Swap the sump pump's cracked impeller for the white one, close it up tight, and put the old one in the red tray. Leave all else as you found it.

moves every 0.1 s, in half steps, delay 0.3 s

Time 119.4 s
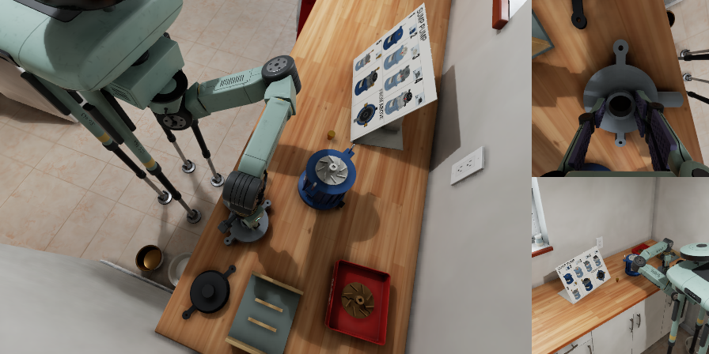C566 R490687298500600500430500571044e514635385

R500480500
R500458500
R502440501
R503432502
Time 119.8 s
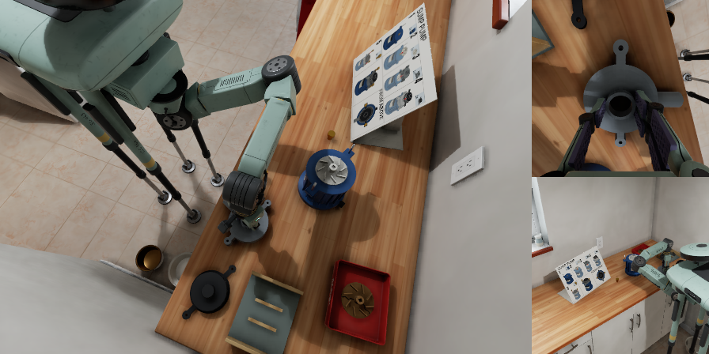C566 R490687298500600500430500571044e514635385

R510420503
R515406506
R518400508
R519400511
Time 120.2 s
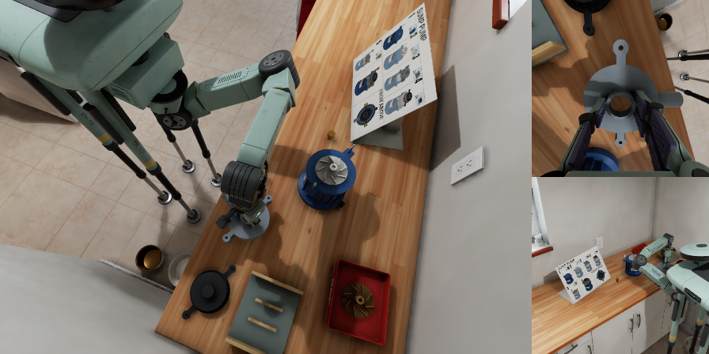C566 R491674299500600500430500571044e512630385

R519406511
R520410509
R527420513
R537438519
